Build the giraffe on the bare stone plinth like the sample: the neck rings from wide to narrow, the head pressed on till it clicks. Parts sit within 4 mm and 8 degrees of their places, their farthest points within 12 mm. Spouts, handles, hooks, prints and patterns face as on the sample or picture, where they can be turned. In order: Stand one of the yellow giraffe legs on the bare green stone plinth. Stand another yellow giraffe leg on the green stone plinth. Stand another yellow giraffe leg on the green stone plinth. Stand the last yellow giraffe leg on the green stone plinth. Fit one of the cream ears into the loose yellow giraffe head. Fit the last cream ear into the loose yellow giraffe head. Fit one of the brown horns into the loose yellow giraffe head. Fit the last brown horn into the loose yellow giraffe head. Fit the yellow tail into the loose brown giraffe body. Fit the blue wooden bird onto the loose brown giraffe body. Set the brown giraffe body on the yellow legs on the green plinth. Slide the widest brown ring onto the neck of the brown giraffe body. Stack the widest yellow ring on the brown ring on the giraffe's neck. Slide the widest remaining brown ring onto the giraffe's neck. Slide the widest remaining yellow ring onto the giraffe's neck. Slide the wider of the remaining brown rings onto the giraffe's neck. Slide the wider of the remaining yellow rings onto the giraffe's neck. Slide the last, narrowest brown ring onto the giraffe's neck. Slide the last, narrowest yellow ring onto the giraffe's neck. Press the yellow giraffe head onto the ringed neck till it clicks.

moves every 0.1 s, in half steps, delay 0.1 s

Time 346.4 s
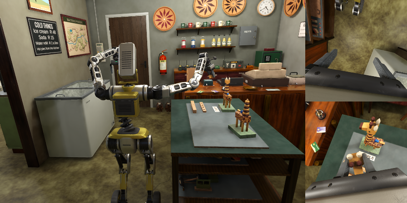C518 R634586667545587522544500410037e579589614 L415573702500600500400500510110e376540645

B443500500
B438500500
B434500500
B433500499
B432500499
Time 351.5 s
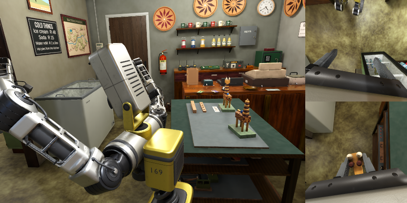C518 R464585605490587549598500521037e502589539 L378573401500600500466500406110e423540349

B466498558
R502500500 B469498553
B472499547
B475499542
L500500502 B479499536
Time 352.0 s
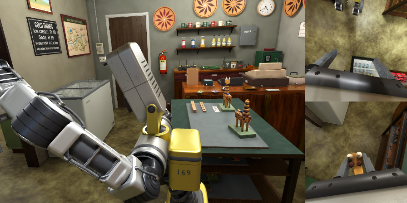C518 R443586591481587546592500539037e493589533 L398573373500600500486500401110e452540331

R500500502 B483499529
B486500523
R502500500 B490500517
R504500501 L498500502 B494500510
hold
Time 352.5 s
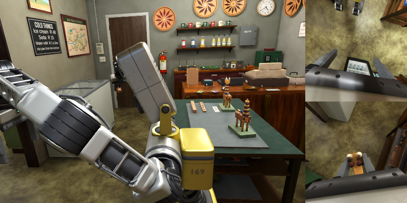C518 R435585584477587544588500547037e490589531 L408573364500600500494500400110e465540326

hold
hold
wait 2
R500500500
B497500503
B492500510
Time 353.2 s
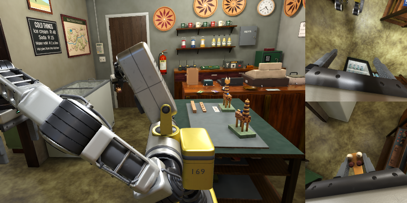C518 R435586584477587544588500547037e490589531 L407573364500600500494500400110e466540326

B490500514
B493500510
B495500503
B491500499
B484500499
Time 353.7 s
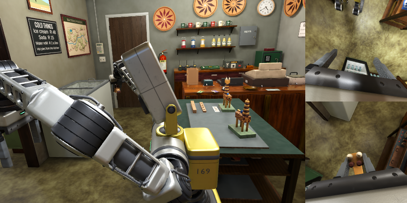C518 R434586581476587543587500549037e491589530 L412573360500600500497500400110e472540324

B476500500
B469500500
B463500500
B457500500
B451500500
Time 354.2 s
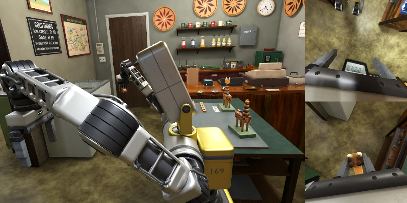C518 R450586581476587543587500549037e509589529 L428573360500600500496500400110e490540324

B446500500
B442500500
B438500500
B435500500
B432500500
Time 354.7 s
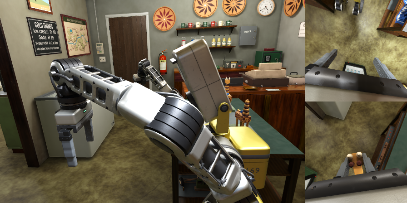C518 R482586580476587543587500549037e542589528 L460573359500600500496500400110e523540323

B430500500
B429500500
B429500500
B429500500
B431500500
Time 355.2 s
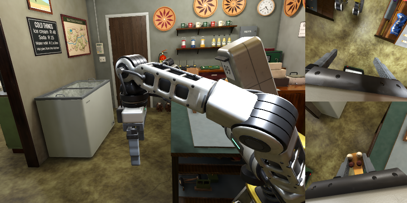C518 R521586578476587543587500549037e581589526 L499573357500600500496500400110e562540321

B433500500
B435500500
B438500500
B442500500
B447500500
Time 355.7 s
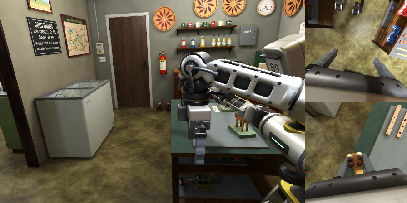C518 R557586577475587543587500549037e616589525 L535573356500600500496500400110e597540320

B452500500
B457500500
B463500500
B470500500
B477500500
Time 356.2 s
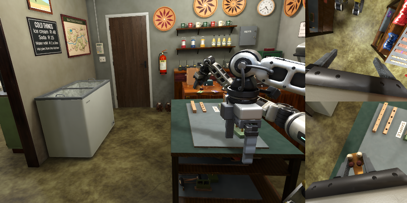C518 R581586576475587543587500549037e639589524 L559573355500600500496500400110e619540319

B484500500
B491500500
hold
hold
hold
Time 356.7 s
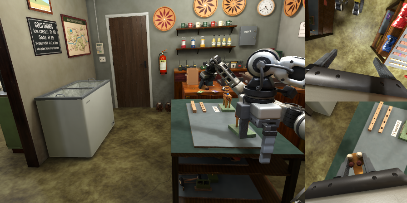C518 R587586576475587543587500549037e643589524 L565573355500600500496500400110e624540319

R500492500e500494500 L500494500e500494500
R502478500e500480500 L502480500e500480500
R500464500e500466500 L500464500e500466500
R500454500e496456497 L500452500e500458502
R500448500e494450497 L500448500e499456504
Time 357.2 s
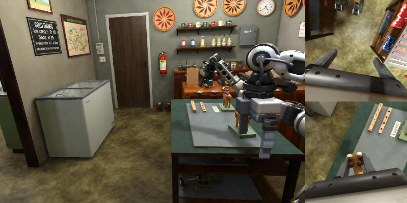C518 R587580576475587543587500549037e642582524 L565567355500600500497500400110e624533319

R500452500e496454497 L500452500e500458502
R500460500e502460500 L500460500e500458500
R500460500e502460500 L500460500e500458500
R500460500e502460500 L500460500e500458498
R500460500e502460500 L500462500e500458498
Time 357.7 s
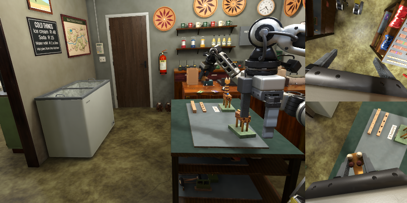C518 R587567576476587543587500549037e642570524 L565555355500600500496500400110e624521320

R500470500e508466503 L500470498e501460494
R502484500e508480503 L500484498e501474494
L500496500
hold
hold
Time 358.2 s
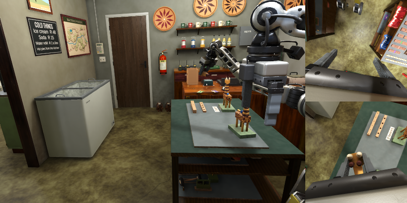C518 R587562576476587543587500549037e643565524 L565550355500600500497500400110e624516319

hold
R505506495500502500500
R514514490500504500500
R527528482500506500500e552518518
R538542471500510502500
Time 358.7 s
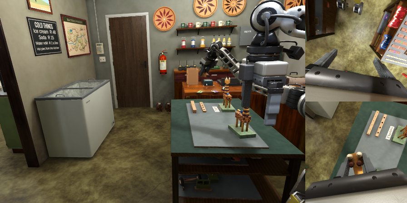C518 R589564574476586544588500547037e649568526 L565550355500600500496500400110e624516319

R552554463498512502500
R561560454498514500500
R568558449498516500500
R572552446498518500500
R575544442498520500500
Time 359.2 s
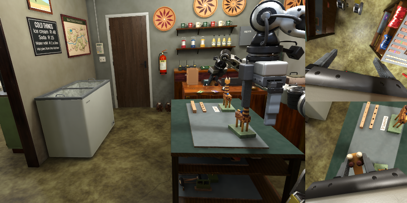C518 R605579563482586547594500535037e679568528 L565550355500600500496500400110e624516319

R577538442498520500500e583492482
R579532441498520500500e580486475
R579524443498520500500e581470467
R572518448498518500500e572456462
R559514454498516500500e560456462
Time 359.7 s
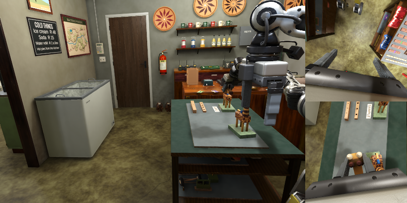C518 R626588547491586550598500518037e701562520 L565550355500600500496500400110e624516319

R539510469498510500500e538468471
R523504483500506500500e521478481
R511502494
R505502497
hold
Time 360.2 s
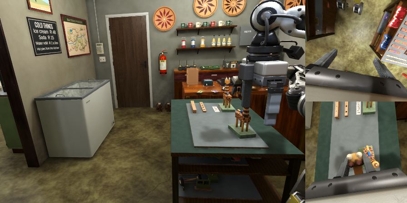C518 R634590541495587550599500510037e707556516 L565550355500600500496500400110e624516319

R500498500
hold
hold
R500500500
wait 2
R511502495
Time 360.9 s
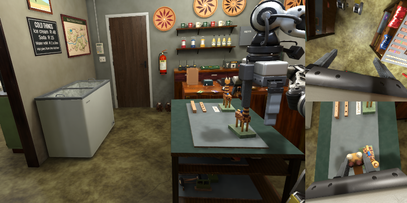C518 R634590541495587550599500511037e707556516 L565550355500600500496500400110e624516319

R522504491
R535506485
R545508482
R550508479
R547508481
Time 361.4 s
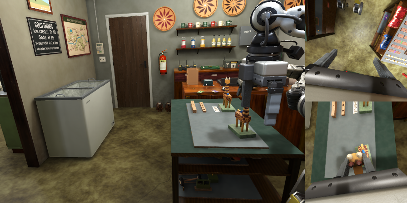C518 R643592537494586550599501511037e718557508 L565550355500600500496500400110e624516319

R537512485498502498500
R522516491
R509516495
R502512498
R500514500
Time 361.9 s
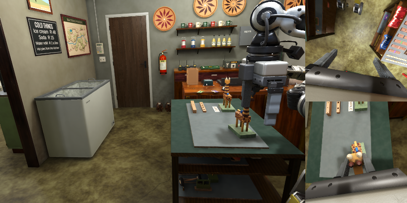C518 R649595535496587549600500510037e723559503 L565550355500600500496500400110e624516319

R498516502
R498520502e501512504
R497524504498498500500e499514504
R497524504496498499500e500506502
R497530506
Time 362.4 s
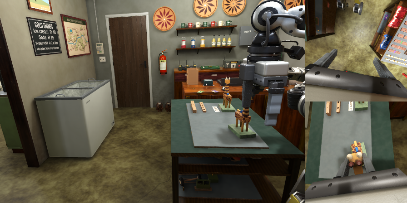C518 R649598535495586550600500510037e723560504 L565550354500600500496500400110e624516319

R497532506
hold
hold
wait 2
R497530506492484497500
R497530506494474497500e518532488
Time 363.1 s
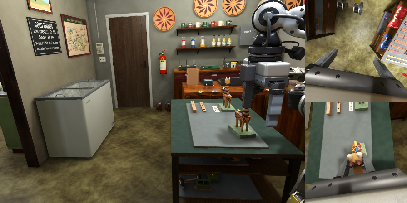C518 R649598535494586551599500511037e724560503 L565550354500600500497500400110e624516319

R499530506494492499500e506536503
R499528506494518499500e483516522
R499528506494534497500
R501528504494534497500
R499528504494508497500
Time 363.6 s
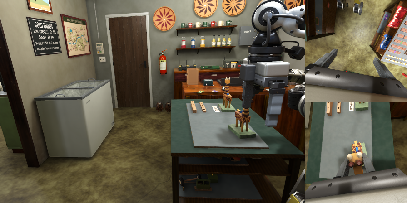C518 R649598535498586551600501503037e720563507 L565550354500600500496500400110e624516319

R499528504494482497500
R499528504494480499500
hold
hold
hold
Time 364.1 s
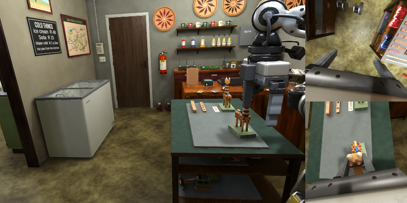C518 R649598535495586550600501509037e722564505 L565550354500600500496500400110e624516319

hold
R498520502496498497500
R500510500496500497500
R500504500
R500500500498500500500
R500498498500500500500
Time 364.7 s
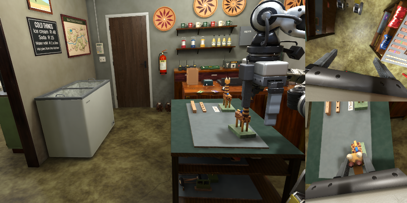C518 R649598535495587549600500509037e722564505 L565550355500600500496500400110e624516319

R500498498502500500519
hold
R500500500500500500500
hold
R500500500
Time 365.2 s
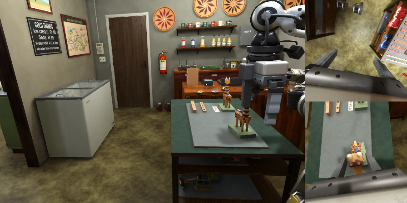C518 R649597535495587550600500509056e722563505 L565549355500600500496500400110e624516319

R498490500
R498478498
R501464496
R501452496e488496510
R498448498
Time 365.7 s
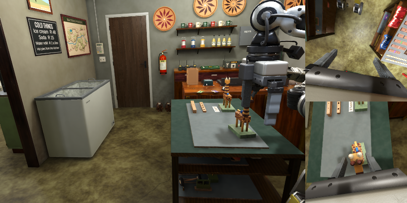C518 R649591534495587550600500509056e721562506 L565549355500600500496500400110e624516319

R490454499
R471470502e469462516
R449486507e458452522
R426494510e439440528
R411498511e428434526
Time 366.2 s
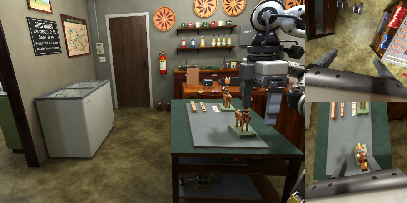C518 R641582535495587550600500509056e710552512 L565549355500600500496500400110e624516319

R413500512e423456529
R428500510500500500503e429486532
R452500507e452494521
R473500504e477490507
R486500502
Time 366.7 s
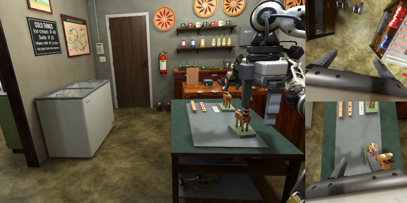C518 R622582537496587549600499509059e695545518 L565549355500600500496500400110e624516319

R494500501
hold
hold
hold
hold
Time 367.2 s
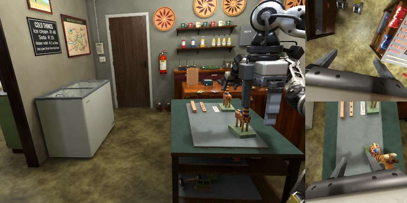C518 R621582537496587549600500509059e694545518 L565549355500600500496500400110e624516319

R500500500
hold
hold
hold
hold
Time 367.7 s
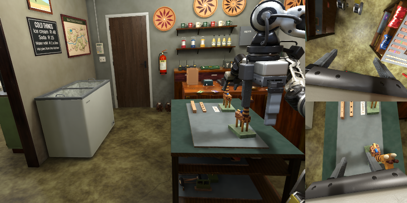C518 R621582537496587550600500509059e694545518 L565549355500600500496500400110e624516319

done
